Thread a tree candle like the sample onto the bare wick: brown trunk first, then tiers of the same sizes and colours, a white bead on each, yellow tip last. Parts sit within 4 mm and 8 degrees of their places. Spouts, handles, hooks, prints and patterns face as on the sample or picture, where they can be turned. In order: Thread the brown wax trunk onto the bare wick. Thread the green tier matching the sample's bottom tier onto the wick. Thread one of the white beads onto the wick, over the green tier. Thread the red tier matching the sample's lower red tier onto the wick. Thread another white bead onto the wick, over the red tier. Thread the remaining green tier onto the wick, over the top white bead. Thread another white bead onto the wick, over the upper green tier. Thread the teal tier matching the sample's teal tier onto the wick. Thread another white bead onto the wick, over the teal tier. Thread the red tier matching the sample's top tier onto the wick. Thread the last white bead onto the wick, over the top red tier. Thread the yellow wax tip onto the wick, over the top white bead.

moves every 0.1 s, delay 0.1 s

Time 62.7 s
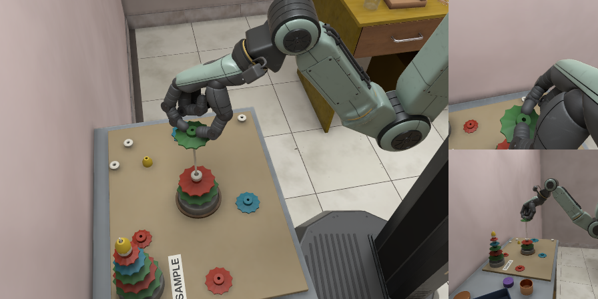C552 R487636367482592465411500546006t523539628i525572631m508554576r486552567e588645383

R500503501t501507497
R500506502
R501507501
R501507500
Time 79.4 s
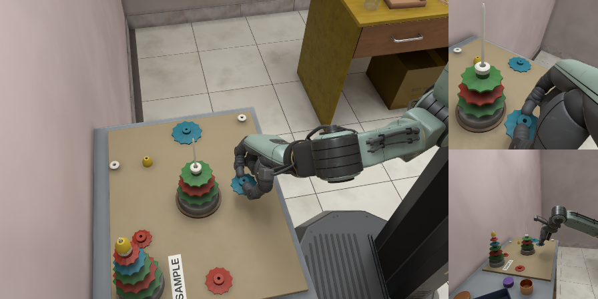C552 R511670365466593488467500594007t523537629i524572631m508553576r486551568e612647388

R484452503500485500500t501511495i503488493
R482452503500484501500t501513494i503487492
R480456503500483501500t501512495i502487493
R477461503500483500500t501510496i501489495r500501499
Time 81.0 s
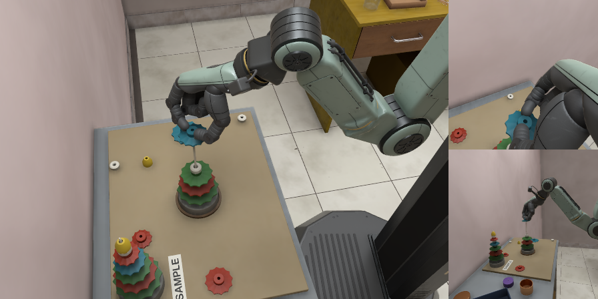C552 R486637367476593472424500565007t522537629i524571631m508554576r486552567e586644380

R500507500
R500507500
R500507500
R500504500
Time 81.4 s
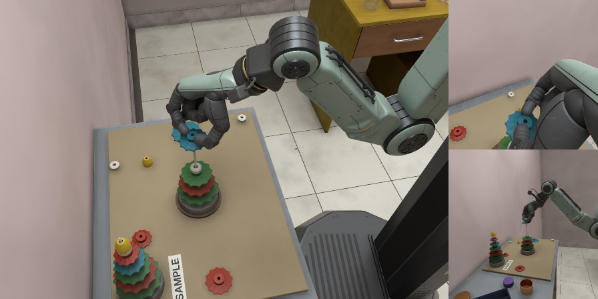C552 R486640367476593472424500565007t522537629i524571631m508554576r486552567e589645381

hold
hold
R500508500500498500500
R500517500500496500500
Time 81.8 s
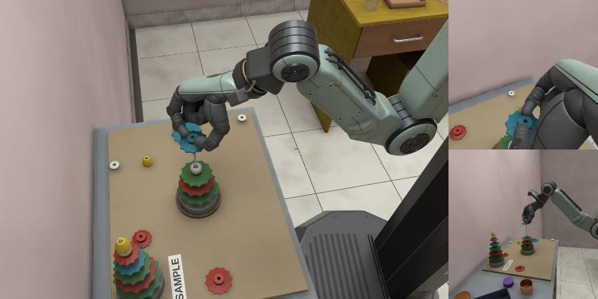C552 R486641367476593472424500565007t522537629i524571631m508554576r486552567e590645381

R500525500500494500500
R500530501500493500500
R500530501500494500500t501507497i502493496
R500525500500495500500t501509496i502491495r500499501
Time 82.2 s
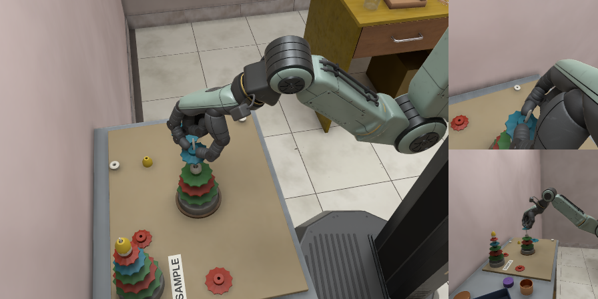C552 R486651367479593470419500559007t522537629i524571631m508554576r486552567e596646383

R500518500t501510496i502490495
R500512500t501506497i501494497
R500506500t500502499i500498499r500501499
R500502500t500499500i500501500r500501499
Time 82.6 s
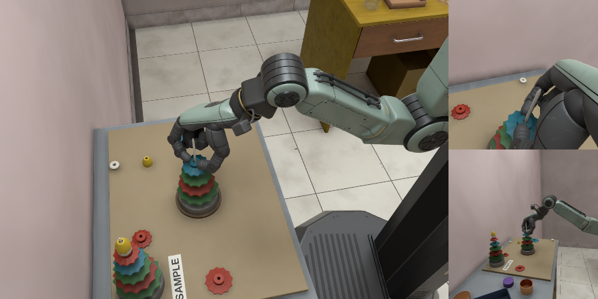C552 R486660367480593469416500555007t522537629i525571631m508554576r486551568e601647384

R500502500
Rt500499500i500501500
R500500500t500498500i500502500
Rt500496500i500504500
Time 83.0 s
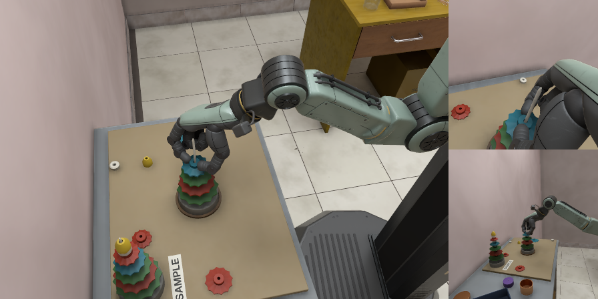C552 R486660367480593469416500555008t523536628i525572631m508554576r486552567e601647384

R500499500t500492501i499509500m500499504r500498504
Ri498509500m500500507r500498506
Rt499498500m500500507r500499506
Rm500500507r500499507
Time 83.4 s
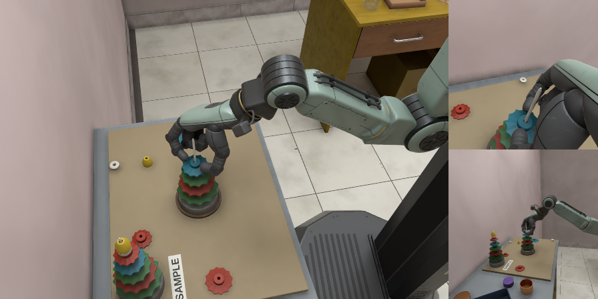C552 R486660367480593469416500555019t523529629i524581631m508553580r486550570e601647384

R500499501m500499506r500499506
R503497507t500501500m500499505r500498505
R505494515
R500491526499501501500
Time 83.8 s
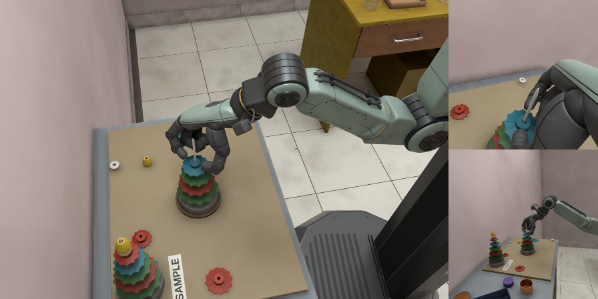C552 R487660368480593469416500555019t522529629i523583631m508552588r486549578e602647384

R491491534499503501500r500500501
R478495534498504501500
R468501531498505501500
R463510525498506502500
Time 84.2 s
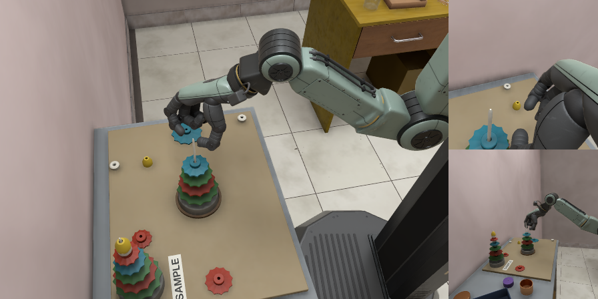C552 R483656381478592468418500558019t522530629i523583631m508552589r486548580e598646385

R461518518498507502500
R462523511499507502500
R463526508499508503500
R463529505499508503500
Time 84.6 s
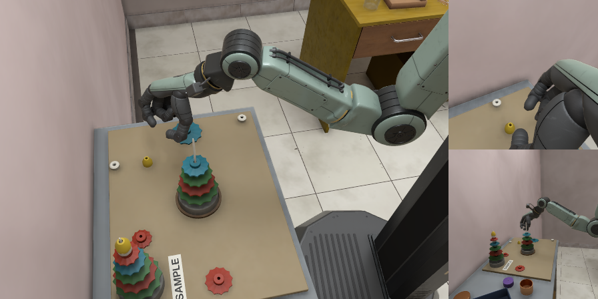C552 R466663390473590467424501565019t522530629i523583631m508552589r486548580e587645387

R463529504499507502500
R466528503499506502500
R470526502499506502500
R478520501
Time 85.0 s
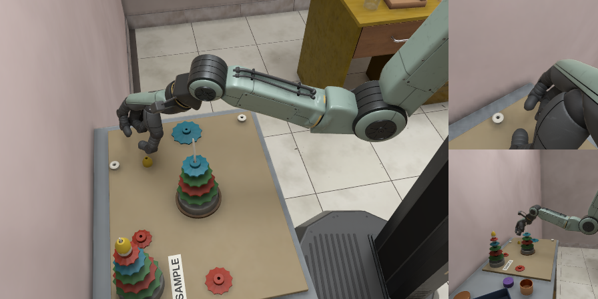C552 R449676393467589468431501573019t522530629i523583631m508552589r486548580e576642387

R486512500501502501500
R494506499
hold
hold
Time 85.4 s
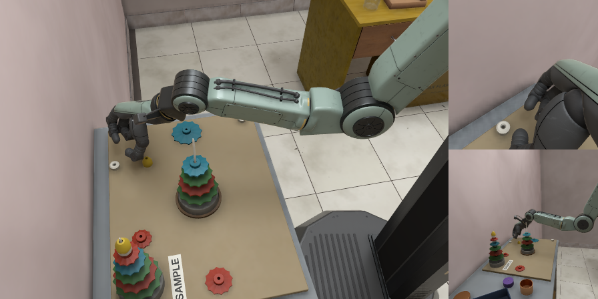C552 R442682393465589469434500575019t522530629i523583631m508552589r486548580e571640387

hold
hold
R496504497
R492509494
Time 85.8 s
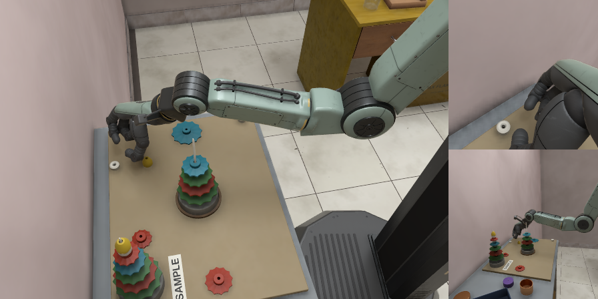C552 R442682393465588469434500575019t522530629i523583631m508552589r486548580e571640387

R490514491
R488516490
R490517492
R493515494t500502500i500498500
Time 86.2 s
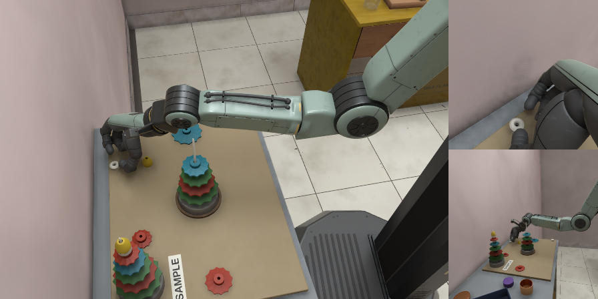C552 R437689389465589469434500575019t522530629i523583631m508552589r486548580e567638386

R497511497t500505500i500495500
R499508499
Ri500495500
Ri500495500
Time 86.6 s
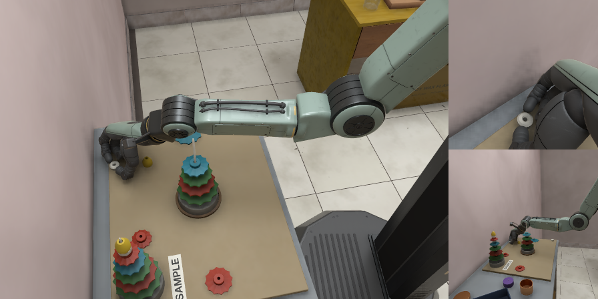C552 R436693388465588469434500575013t522534629i523578631m508552589r486548580e564637385

R500502500t500502500i501495500
Rt500503500i501495500
Rt500504500i501495500
Rt500501499i500498499
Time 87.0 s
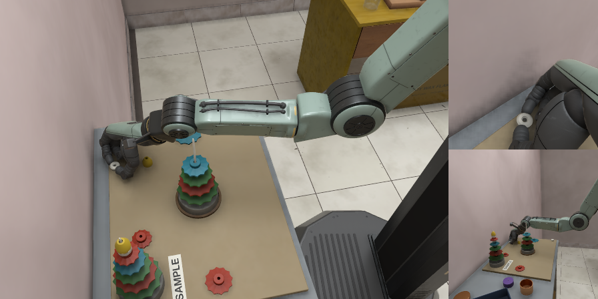C552 R436693388465588469434500575008t522535629i524573631m508552589r486548580e564637385

Rt501506497i501493496m500500498r500500497
Rt501512495i502488493m500500496r500500496
Rt501514494i502487493
Rt501514494i503486493m500500496r500500496
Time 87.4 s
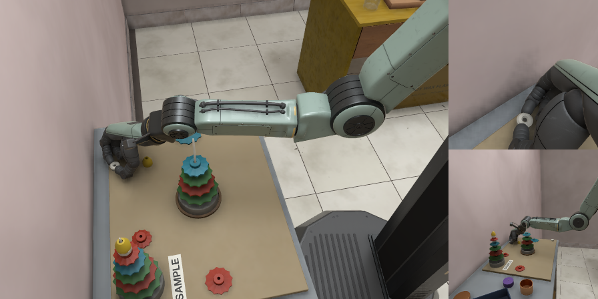C552 R436693388465589469434500575006t523537628i524571630m508552586r486548577e564637385

R500499500t500512496i502488495m500500496
R501493501t500511496i502489495m500500496r500500497
R503485501499499500500t500507498i501492497m500500496r500501497
R508473499499496500500t501506498i501494497m500500496r500501497
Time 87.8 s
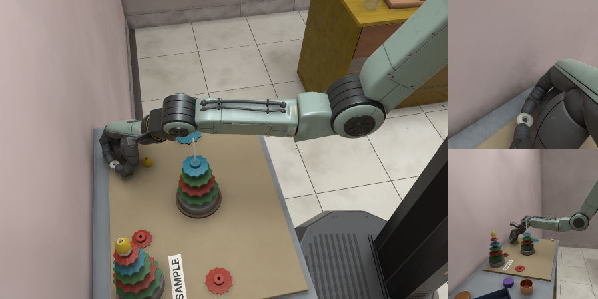C552 R436691388465588469434500575006t522537628i524571631m508552581r486548573e565637385

R514464497500495500500m500500496r500501497
R519459492500495500500t501507497i501493496m500501497r500501497
R523457487500496500500t501509496i502491495
R524457482t501510496i502490495m500501499r500502498
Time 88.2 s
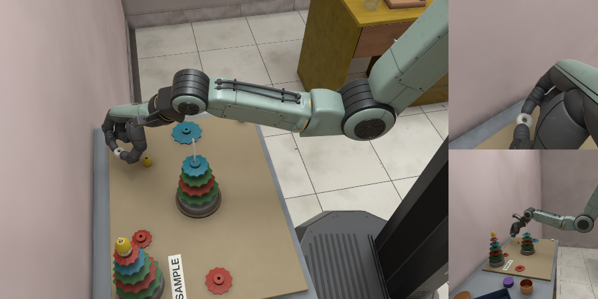C552 R443675386467588467429500571007t522537629i524572631m508553577r486550569e570640386

R526458480500498500500t501512495i502488494
R527459480t501513494i502487493
R529460480500498499500t502514493i503486492
R531462480500497499500t502514494
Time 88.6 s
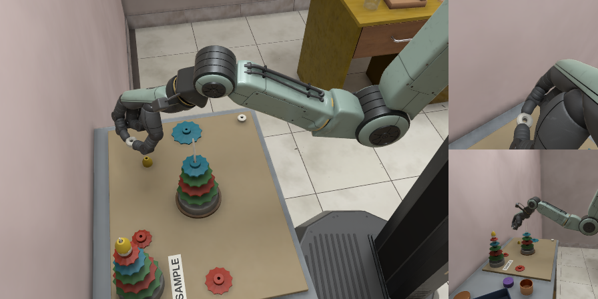C552 R455656377467588466428499569006t522537628i524571631m508554576r486552567e577642384

R532464481
R535465482499498499500
R538469483499497499500
R539479488500497499500
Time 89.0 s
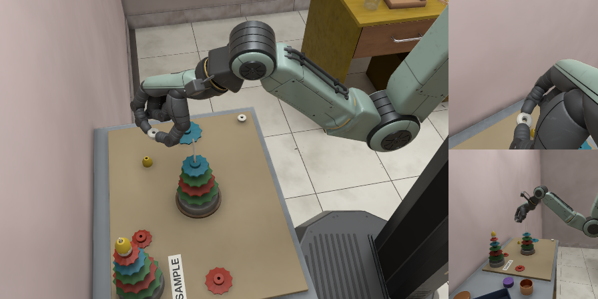C552 R470640369468588465426499567006t522537628i525571631m508554576r486552567e581643382

R538489494500496499500
R530499499
R519505501
R509505501500499499500t502512495i502488494
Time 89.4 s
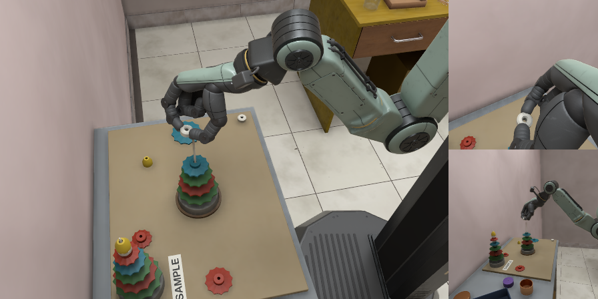C552 R485637367469588464423500564006t522537628i525571631m508554576r486552567e590645382

Rt502508497i501492496m500501499
Rt501506498i500493497
hold
R501501500
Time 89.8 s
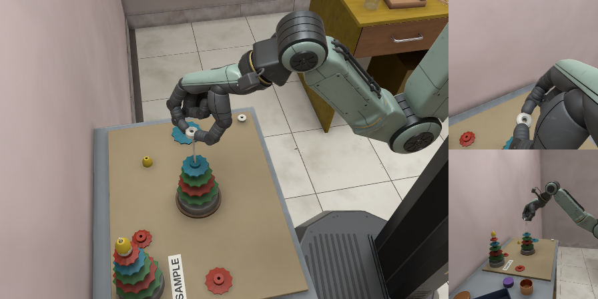C552 R486638367470588464423500564007t523537629i524572631m508555575r486552567e593646383

R501504499
R501507499
R500508499
R500507500
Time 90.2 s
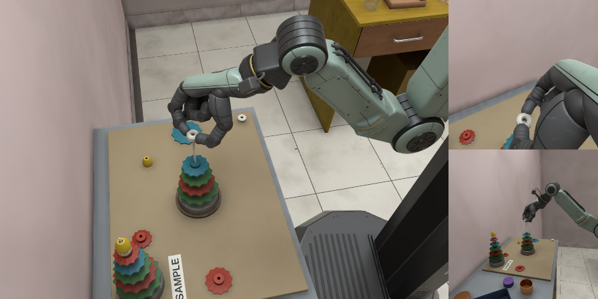C552 R487640367470589464423500563007t522537629i524572631m508555575r486552567e594646383

R500506500
R500505500
hold
hold
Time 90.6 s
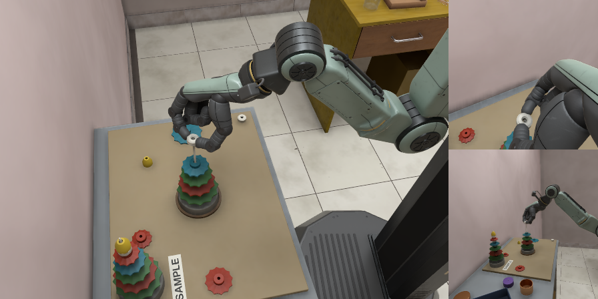C552 R487642367470588464423500564007t522537629i524572631m508555575r486552567e596646383

hold
R500511500
R500522500
R501528500
R501530500
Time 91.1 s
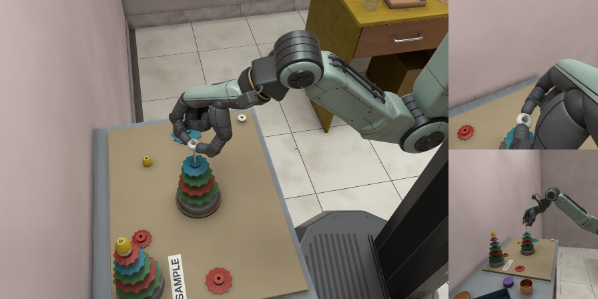C552 R486647367471589464423500563007t522537629i524572631m508555575r486552567e599647384

R500525500t501507497
R500517500t501505498i501495498
R500509501t500502499i500498499
Rt500499500i500501500
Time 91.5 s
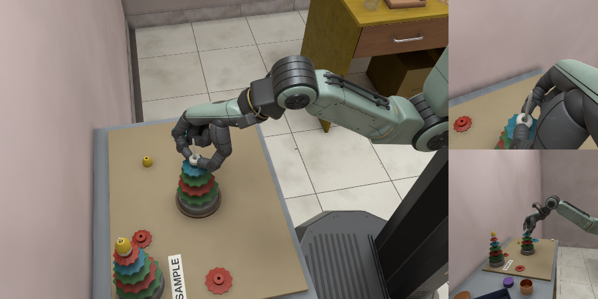C552 R487658367471589464423500563008t523537629i524572631m508555575r486552567e606647385

hold
R500502500500500500500t499499500
R500501500t500499500i500501500
R500499500t500496500i500503500
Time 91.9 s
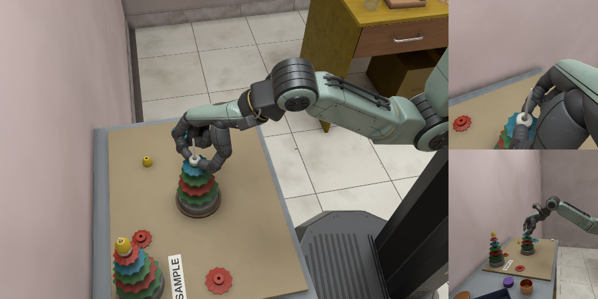C552 R487659367470588464423500563010t523535629i524573631m508555575r486552567e606647385

Rt500492501i499509499m500499504r500499503
Rt499491501i498511499m500499507r500499506
R500499500t500496500i499507500m500500507r500499506
Rt500501499m500500507r500499507
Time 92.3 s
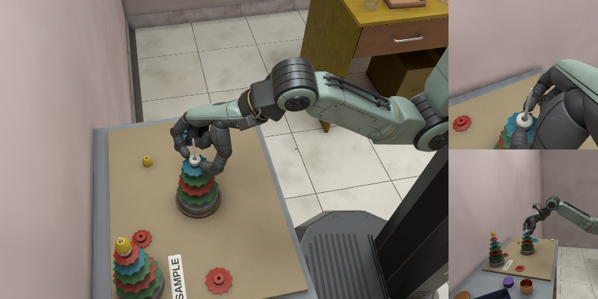C552 R487658367470588464423500563021t523528629i523582630m508554579r486551570e606647385

R501499501m500499506r500499506
R504495507500499500500m500499505r500498505
R505491516500497500500m500499504
R496489526501494499500
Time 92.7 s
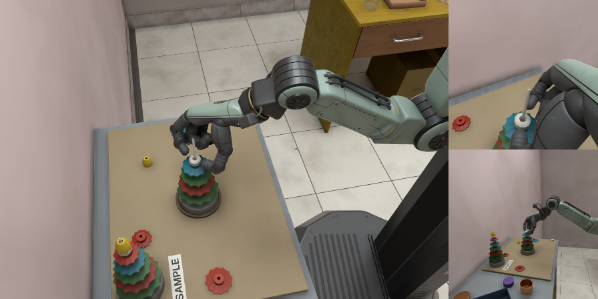C552 R487657368470588464422500563021t522528629i523584631m508553587r487549578e607647385

R485488532502492499500
R471492527502492498500
R460496516503493498500
R455501498504495498500
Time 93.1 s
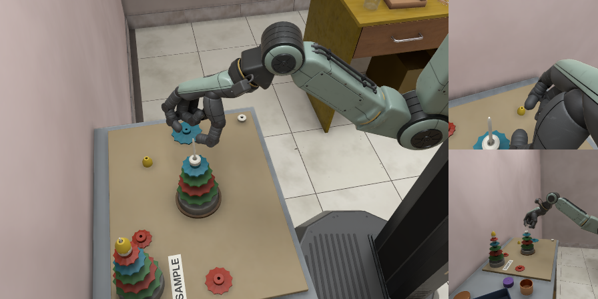C552 R481653380476589462416500554021t523529628i523584631m508552590r487548579e597646386

R457505482504497498500
R464509468504499499500
R471513459504501499500
R479517455504501499500
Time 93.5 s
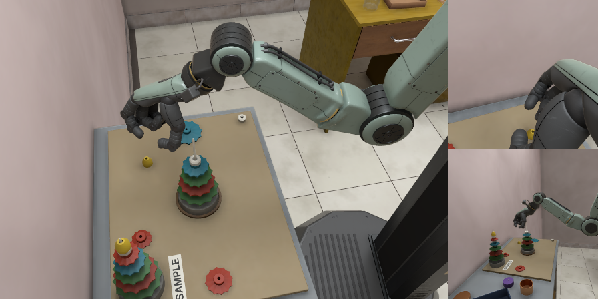C552 R463655374481592466413501549021t523529628i523584631m508552590r487548579e579643385

R486521454503502499500
R494526456502502499500
R501531460502501499500
R508535471502499500500
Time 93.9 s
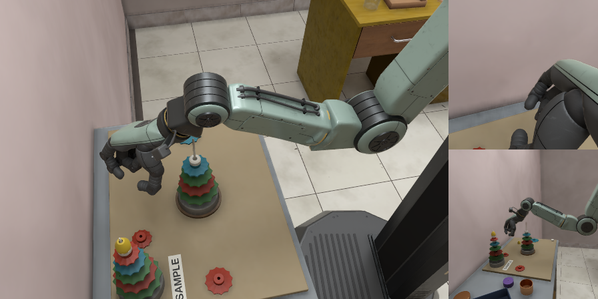C552 R456665355484594471414501551021t523529628i523584631m508552590r487548579e573640378

R513536483502498500500
R512529492501498500500
R508520498500498500500
R504510500
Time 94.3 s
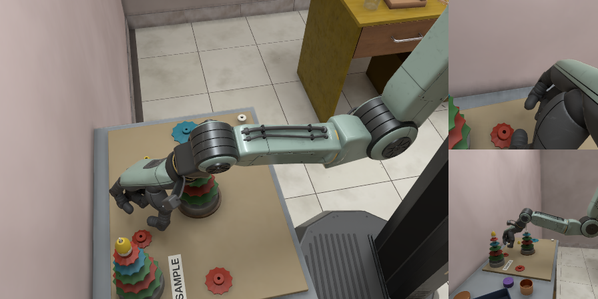C552 R460679346485595474413500549021t523529628i523584631m508552590r487548579e578642376

hold
hold
hold
R498503498
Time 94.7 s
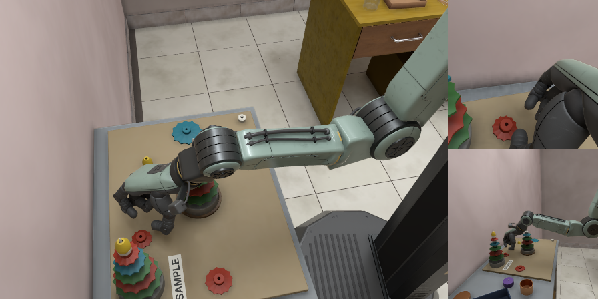C552 R461682346485595473412500548021t523529628i523584631m508552590r487548579e579642376

R496508495
R495512492
R495514491
R496514493
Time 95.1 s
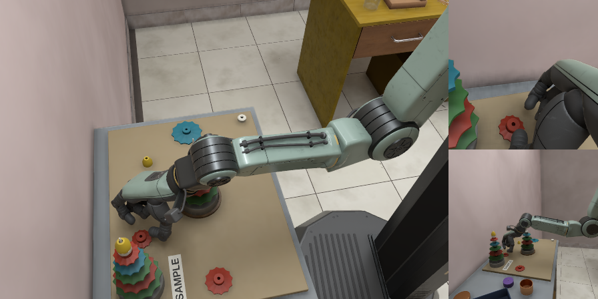C552 R459686344485595473412500548021t523529628i523584631m508552590r487548579e578642375

R497513495t500501500i500498500
R498510497t500505500i501495500
R499507498i501495500
Ri501495500
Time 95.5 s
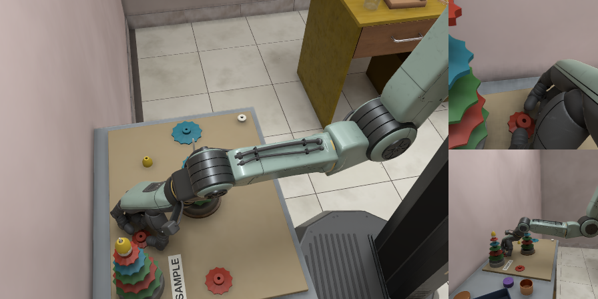C552 R458691342485595473412500548016t523531629i523581631m508552590r487548579e577641374

R501501500i500495500
Rt499501500i500495500
Rt499502500i500495500
Rt500503500i501495500
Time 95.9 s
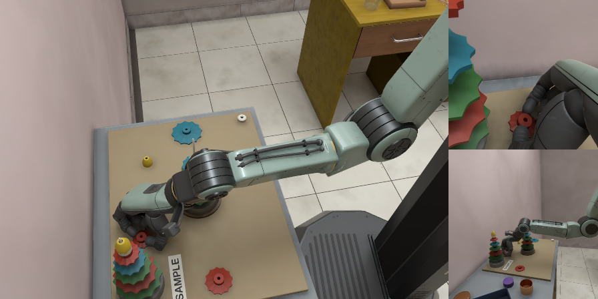C552 R458692341485595473412500548010t522534629i524575631m508552590r487548579e577641374

Rt500504500i501495500
Rt500499500i500499500
Rt501504498i501495497m500500498r500500499
Rt501510495i502490494m500499496r500500496
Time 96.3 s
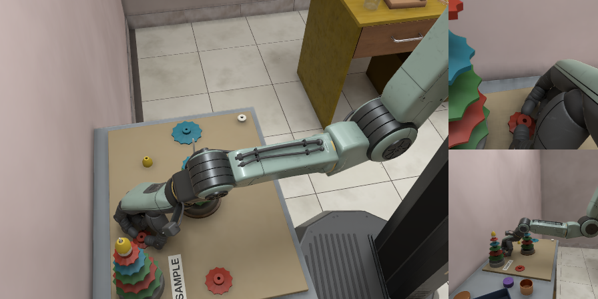C552 R458692341485595473412500548008t522535629i524572631m508552590r487548579e577641374

Rt501514494i502487493
Ri502487493m500500496r500500496
Rt500510496i502489495m500500496r500500497
R500499500t500506498i501493497m500500496r500500497
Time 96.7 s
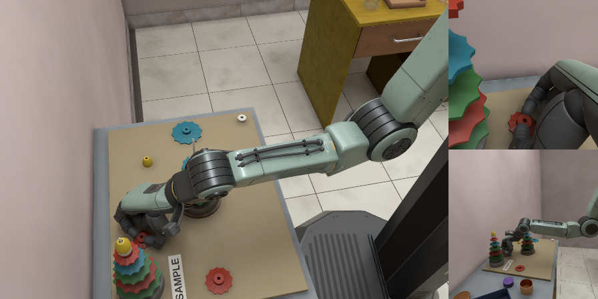C552 R458692341485595473412500548006t523537628i524572631m508552584r487548575e577641374

R500493500m500500496r500501497
R500485500m500500496r500501497
R502472502500501500500m500500496r500501497
R505462505500502500500
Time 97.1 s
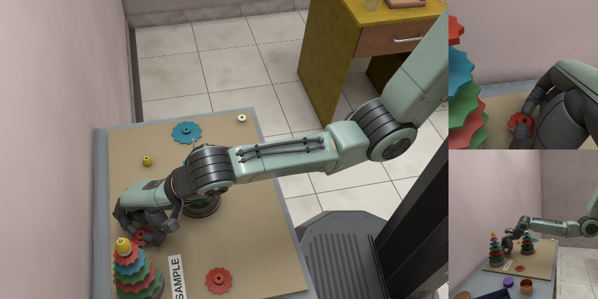C552 R459687342485595473413500548006t523537628i524571631m508552579r487549571e577641374

R508455509t500507497i501492496m500501498r500501498
R511452513500501500500t500508496i502491495m500502499
R513452515500502500500t500510496i502489494m500502499r500502498
R514453516500502499500t501511495i503488493
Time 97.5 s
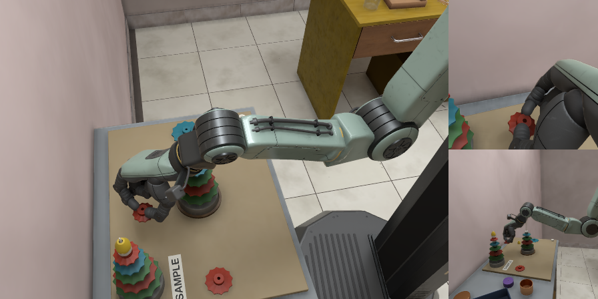C552 R463667346483595473414499551006t523537628i524571631m508553576r486550568e578642375

R516453518500502499500t501513495i503487493
R518454520t501514494i503485492
R522458521500502499500
R526462523500502499500t501515493i502484491
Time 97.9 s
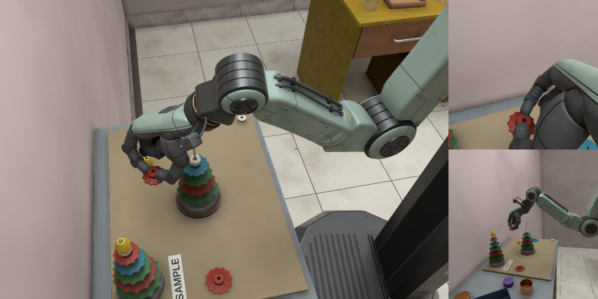C552 R470646354483595474415499553006t523537628i526571631m508554576r486552567e577642376

R530471525500502499500
R532482524500502499500
R526493519
R518500513501501499500
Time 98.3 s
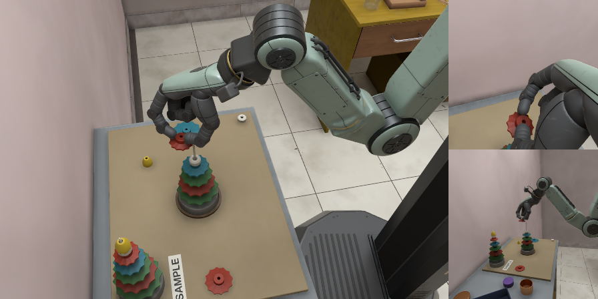C552 R483635365482595474417500556005t521538629i530569631m508554576r486552567e580643379

R509502507
R502501502t503511495i496489494m500500499
Rt504510496i496491495
Rt504507497i497493496
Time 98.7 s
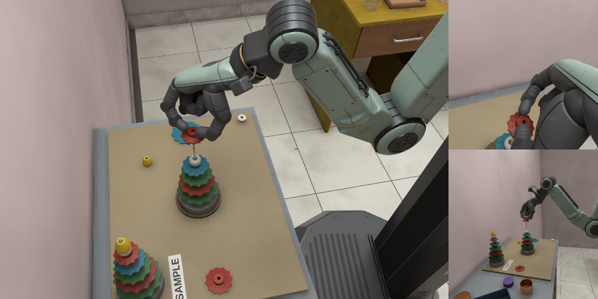C552 R487636367482595475418500557006t521537629i526570632m508554576r486552567e584644380

R500501500
R500504501i501493496
R500506502
R500507502
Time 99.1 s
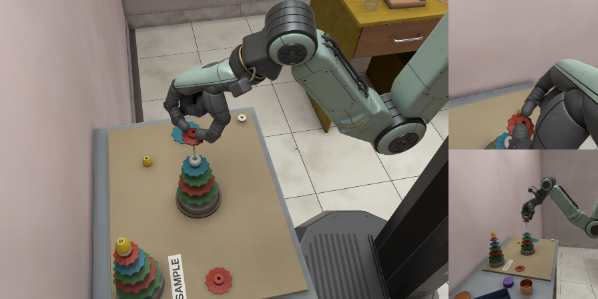C552 R487637368483595475418500557007t524536630i524570631m508554575r486552567e584644380

R500507501
R499507500
R499507499
hold
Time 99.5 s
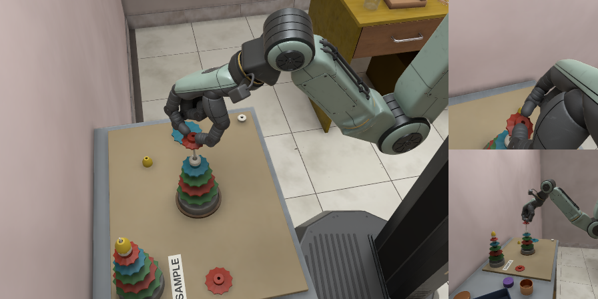C552 R487640368483595475418500557007t524536630i524570631m508554575r486552567e586644381

hold
hold
R500509500500495500500
R499518500500489500500
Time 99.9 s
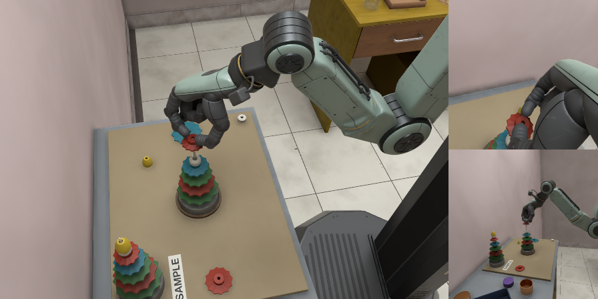C552 R486641368483595475417500556007t524536630i524570631m508554575r486552567e587645381

R499522500499485501500t499509496
R499523500499484501500t500511495i502492496
R499520500500489500500t500512494i502490495
R500514500500495500500t500510496i501492496
